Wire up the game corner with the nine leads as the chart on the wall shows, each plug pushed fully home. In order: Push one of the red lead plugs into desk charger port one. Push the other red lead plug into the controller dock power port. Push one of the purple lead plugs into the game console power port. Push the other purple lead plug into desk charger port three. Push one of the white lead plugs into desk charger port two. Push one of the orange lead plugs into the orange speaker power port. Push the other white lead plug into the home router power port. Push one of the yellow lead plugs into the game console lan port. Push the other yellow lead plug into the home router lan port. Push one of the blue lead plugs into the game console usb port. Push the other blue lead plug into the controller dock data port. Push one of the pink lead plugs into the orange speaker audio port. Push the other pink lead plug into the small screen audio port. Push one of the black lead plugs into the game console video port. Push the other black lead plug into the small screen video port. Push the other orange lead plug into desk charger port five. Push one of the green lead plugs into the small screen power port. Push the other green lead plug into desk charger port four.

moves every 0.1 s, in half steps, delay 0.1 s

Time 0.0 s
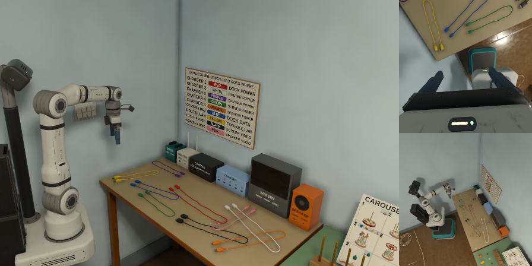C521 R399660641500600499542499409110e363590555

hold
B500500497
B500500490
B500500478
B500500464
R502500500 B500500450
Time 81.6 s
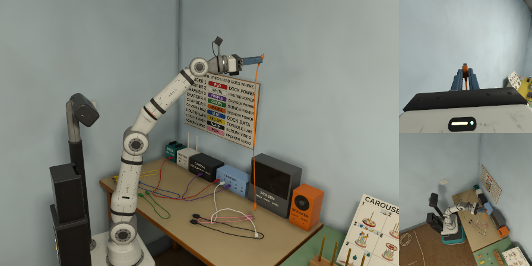C521 R560545570599486507507500400013e442624554

hold
hold
hold
hold
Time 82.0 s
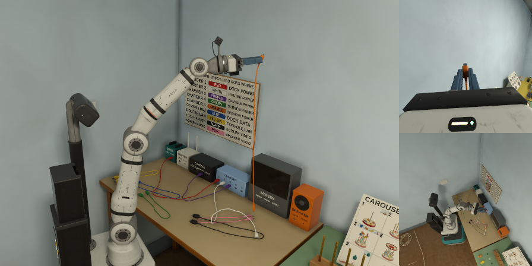C521 R560545570599486507507500400013e442624554

hold
hold
hold
hold
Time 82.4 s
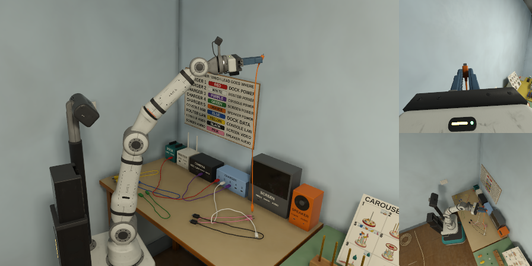C521 R560545570599486507507500400013e442624554

hold
hold
hold
hold
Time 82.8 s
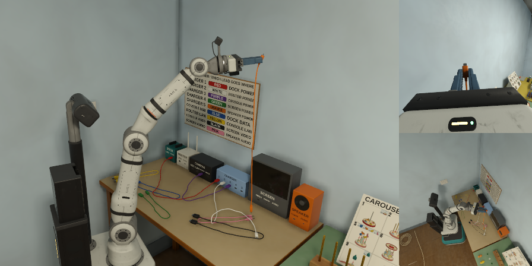C521 R560545570599486507507500400013e442624554

hold
hold
hold
hold
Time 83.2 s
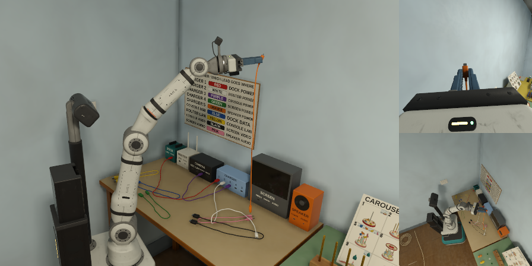C521 R559545570599486507507500400013e442624554

hold
hold
hold
hold
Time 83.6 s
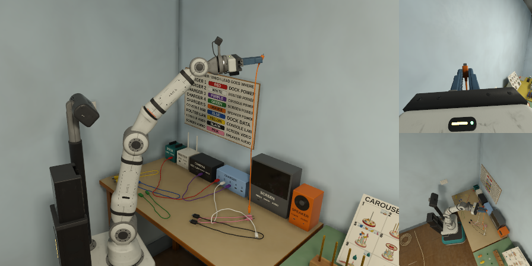C521 R560545570599486507507500400013e442624554

hold
hold
hold
hold
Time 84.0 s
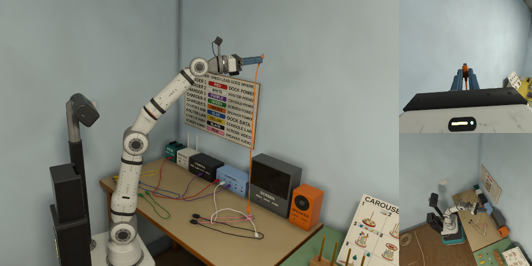C521 R559545570599486507507500400013e442624554

hold
hold
hold
hold
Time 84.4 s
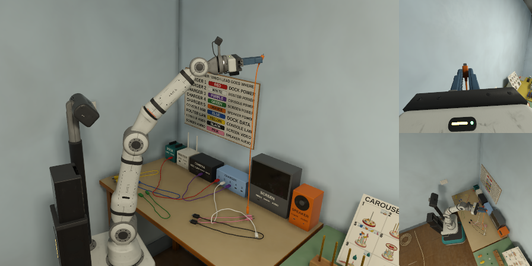C521 R559545570599486507507500400013e442624554

hold
hold
hold
hold
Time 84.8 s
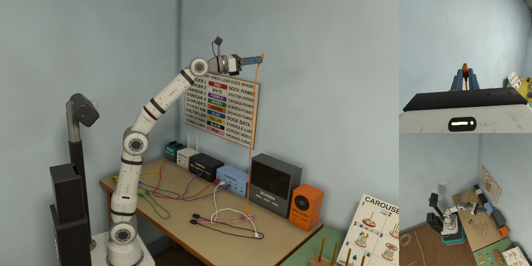C521 R560545570599486507507500400013e442624554

hold
hold
hold
hold
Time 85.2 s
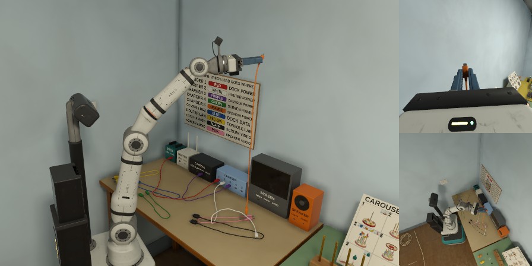C521 R560545570599486507507500400013e442624554

hold
hold
hold
hold
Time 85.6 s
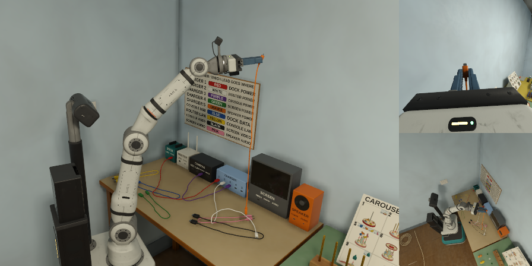C521 R560545570599486507507500400013e442624554

hold
hold
R492504497500500504500
R483510494499500506500
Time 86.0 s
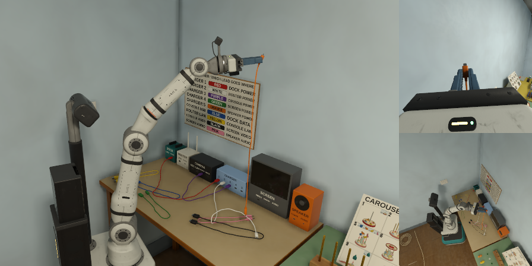C521 R559545569599487507507500400013e441624554

R473514493501500508500
R467516492501500510500
R461520489498500514500
R455524487498500516500
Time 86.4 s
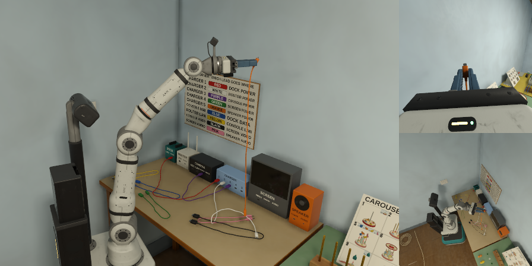C521 R553549568600494507507500400013e434623552

R447526486498500516500
R445532486498500518500
R439534485500500520500
R435534485499500522500
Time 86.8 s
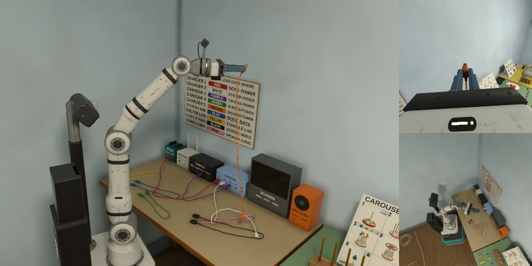C521 R541555564600507507507500400013e423622550

R436536483497500522500
R438540479497500524500
R451554468499500526500
R471568456499500526500
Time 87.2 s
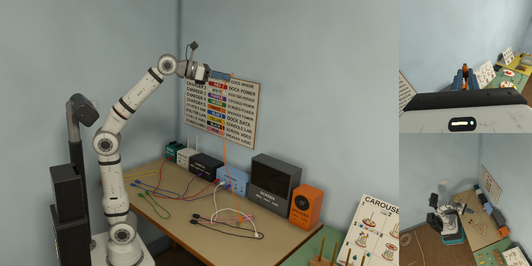C521 R528564559597523507507500400013e413623550

R502578444499500524500
R527582437497500524500
R540584434497502522500
R542584434497502522500
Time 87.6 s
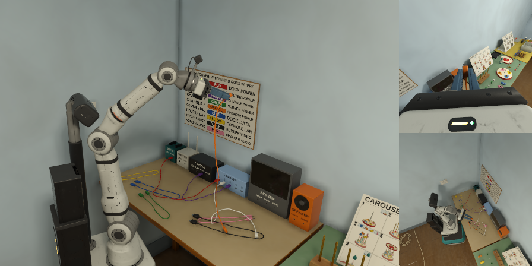C521 R532581547592539507508500400013e412623553

R543584439498500520500
R549584441498498520500
R552586448498496520500
R556586454498494518500
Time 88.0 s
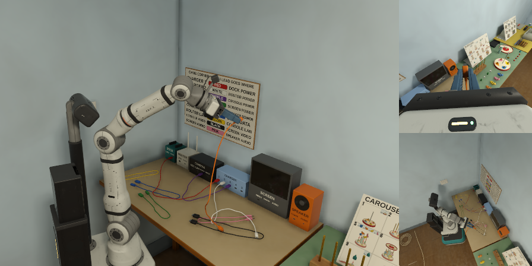C521 R541599534585553508509500400013e419622553

R561586461498492518500
R562584467498490518500
R566584471498488518500
R567584476498488516500
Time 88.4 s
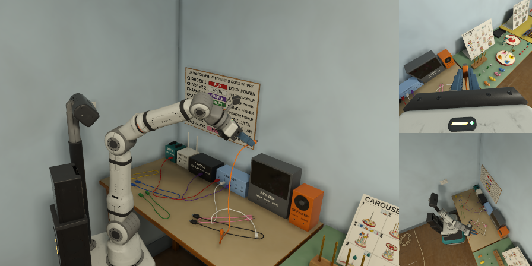C521 R555617527576563513517500401013e432622548

R569584482496488516500
R568586490496486516500
R568586502496484516500
R567586512496484514500
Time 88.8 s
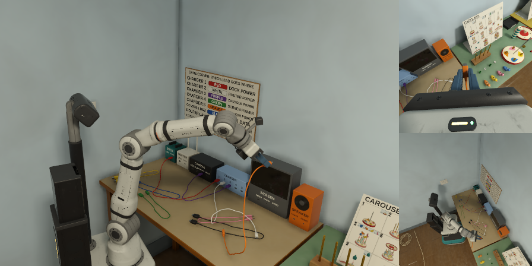C521 R569636525567572519527500404013e447625543

R564586525494484513500
R558584535494484513500
R557582543494484513500
R555582547494484513500
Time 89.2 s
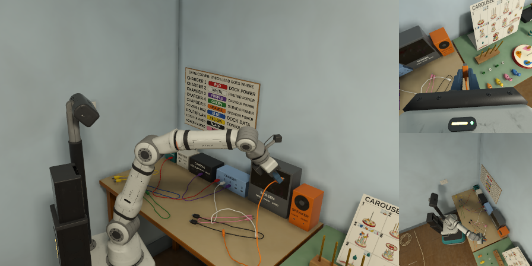C521 R582654532556579523538500408013e461629541

R555582551494482513500
R550584552495482511500
R548584554495484509500
R542584555495484509500
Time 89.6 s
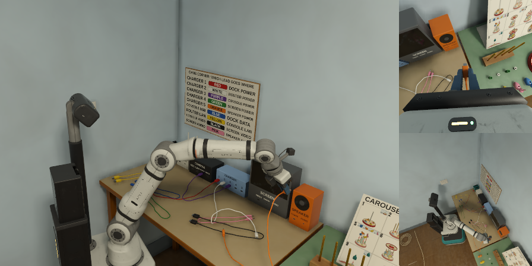C521 R593672543546585526550500413013e475635542

R538586557495484507500
R534588558495484506500
R527586562495484506500
R521588563497486506500
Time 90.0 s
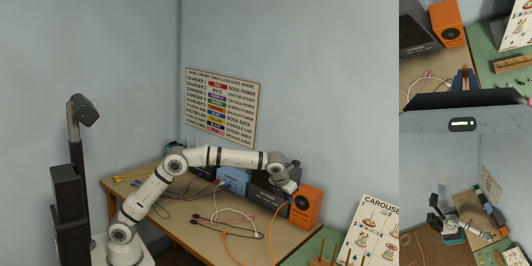C521 R600691555538588528560499420013e484642546

R519588563498486504500
R515586562498488502500
R515584558498488502500
R516582554500490502500
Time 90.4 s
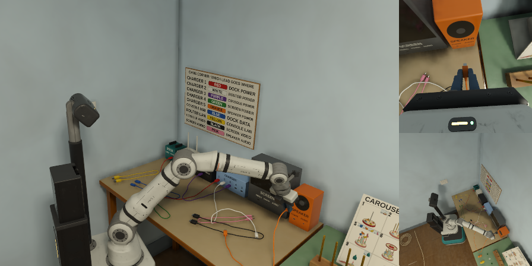C521 R604709569533590529567500426013e491647550

R519578546500494500500
R519574542500496500500
R518570534
R521564531
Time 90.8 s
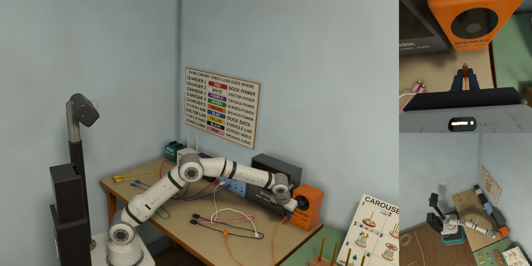C521 R608726578531590531570500428013e498653554

R521546529
R521528525
R514512518
R507504509
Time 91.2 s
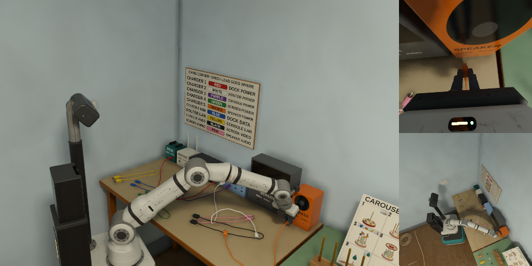C521 R612733583531590531570500428013e503658557

hold
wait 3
R500500500
R504500500
R508498501
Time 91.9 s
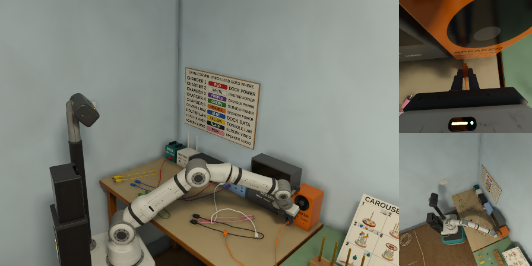C521 R612733583532590531570500428013e503659557

R510498503
R507500507
R507500509
R507500507
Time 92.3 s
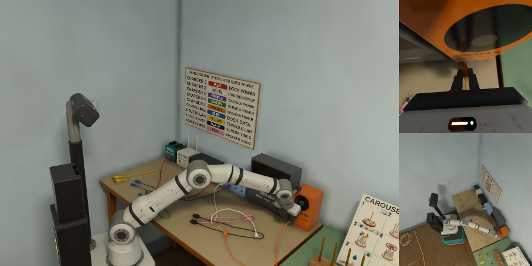C521 R614733584532590531570500428013e504661557

R507498507
R507498507
R505500507
R507500507
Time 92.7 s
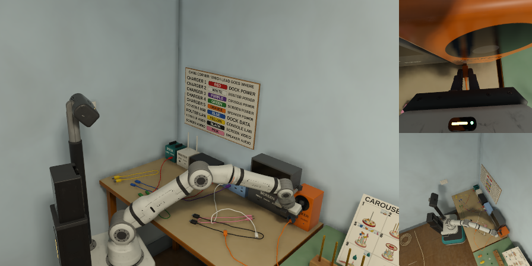C521 R615733586531590530570500428013e506662558

R509500509500500500500
R513500514
R516500516
R518502518
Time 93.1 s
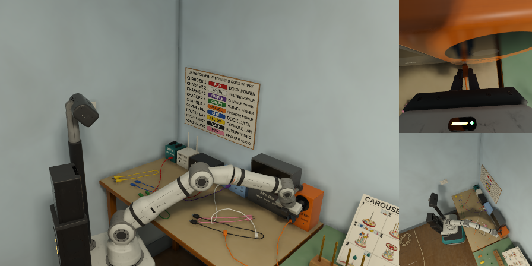C521 R615733586529591529570500429013e507664558

R502502502500500498500
R502502502502500496500
hold
hold
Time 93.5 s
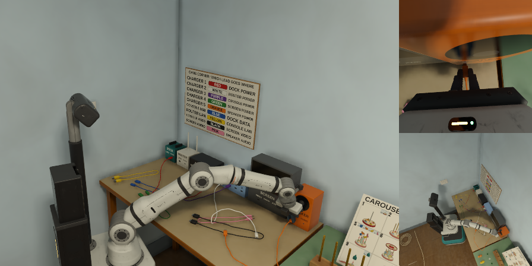C521 R616733586530591530570500429013e506664558

hold
hold
R493500495503502494500
R483502488
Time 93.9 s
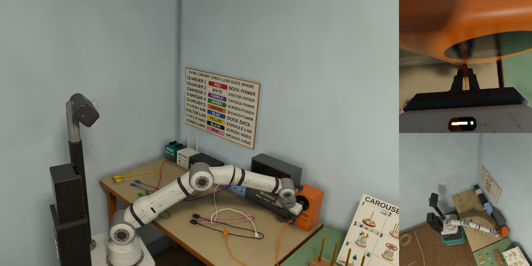C521 R615733585531590530570500428013e505662558

R483500486502500496500
hold
hold
R500500500
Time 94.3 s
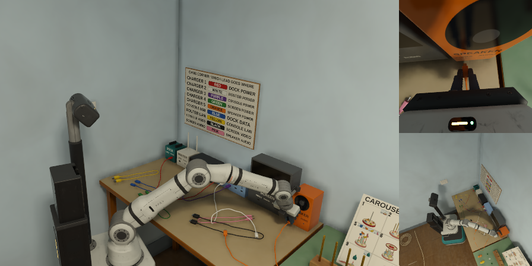C521 R613733584533589531570499428013e503659557

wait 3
R500498500
R504496502
R505496507
R507498507
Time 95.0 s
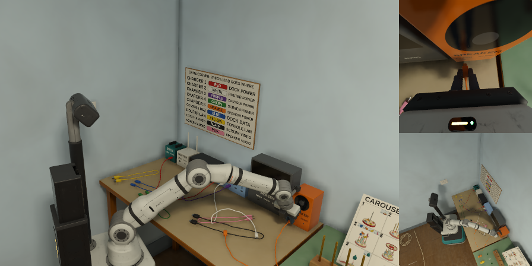C521 R614733584533589531570499428013e504660557

R507498507
R507500507
R507498507
R507498507
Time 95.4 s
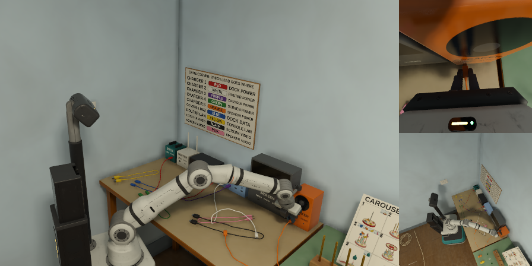C521 R615733586532589531570500428013e505662558

R509496509
R509496511
R513496514
R515496514
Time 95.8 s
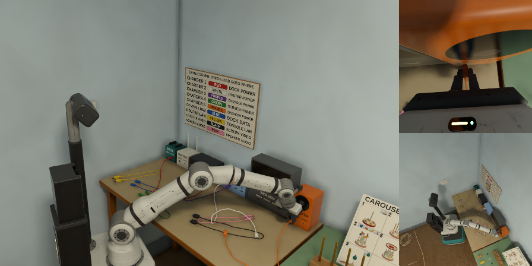C521 R616733586531590530570500428013e506664558

R515496514
hold
hold
R507496507
R504496504
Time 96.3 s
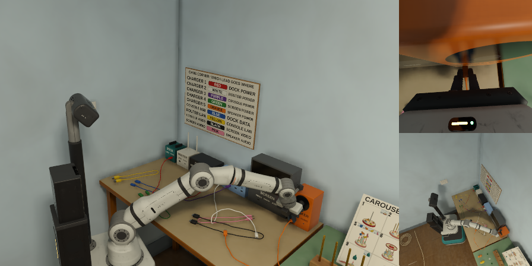C521 R617733587531590530570500429013e507664559

R500496500
R498496498
hold
hold
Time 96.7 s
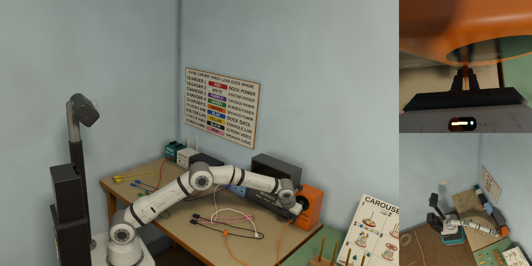C521 R617733587533589531570500428013e506663558

R498496498500500500510
R498496498500500500509
hold
R498500500
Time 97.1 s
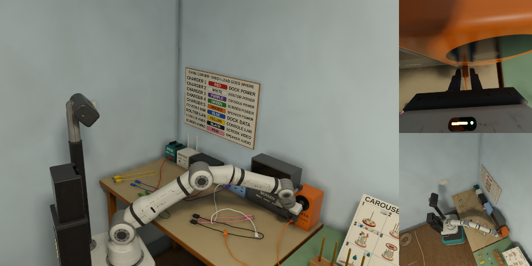C521 R616733586533589531570500428022e506663558

R496496498
R485472488500504500500
R472450479500512500503
R461448473500532500500
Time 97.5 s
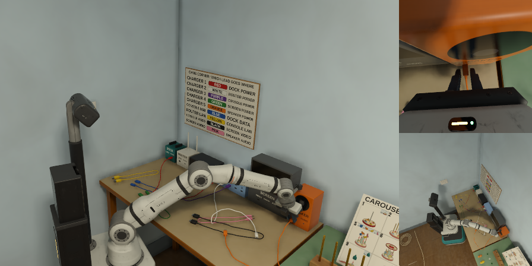C521 R615729585533589531568500427022e502658557

R455464473500554502500
R454482477502564502500
R458492481502566500500
R462500484500568500500
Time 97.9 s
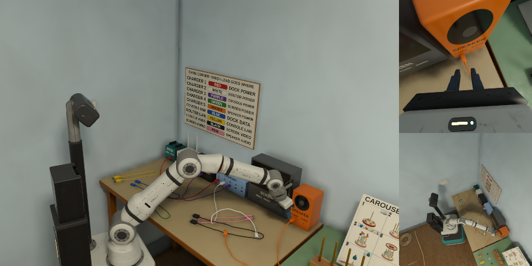C521 R605722579542589517536501407025e489646559

R459500485500568502500
R459500485502568502500
R460500483502568502500
R458502483502568502500
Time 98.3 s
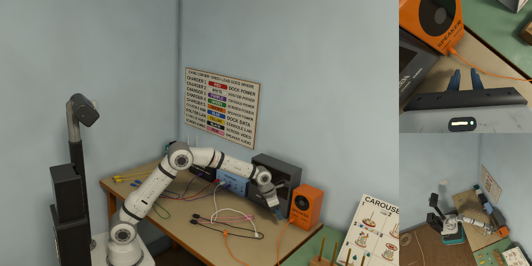C521 R597723576545589495487501401025e483641562

R457502485502568500500
R456502483500570500500
R455502485500570502500
R455500485502568502500
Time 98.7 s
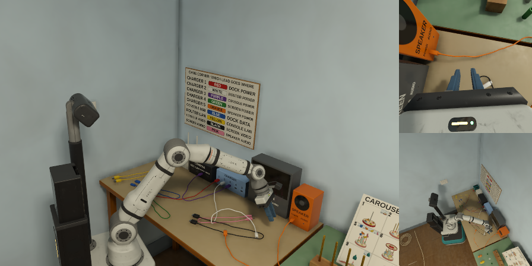C521 R588723573537589475441502419025e481640565

R455500487502568502500
R453504489502568502500
R453508489500568502500
R455520489500566500500
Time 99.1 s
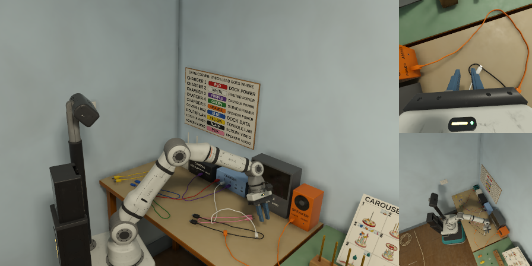C521 R578723570520590462410502457025e482641567

R457530491502562500500
R470542495502544500500
R484546496500522502500
R494534499500508502500
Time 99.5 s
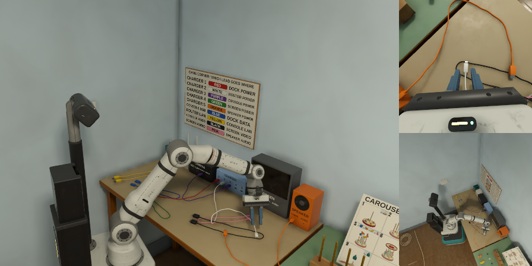C521 R571730568505590457400502494025e485644568

R498514500
hold
hold
hold
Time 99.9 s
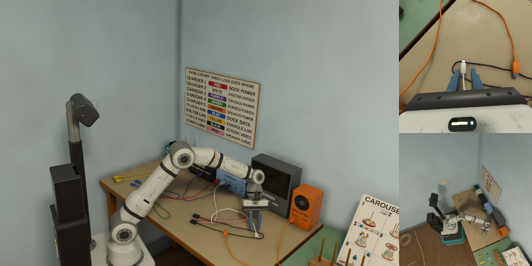C521 R570734568503590457400501496025e486644568

R507508495500508500500
R513520491500514502500
R511528491
R503526492
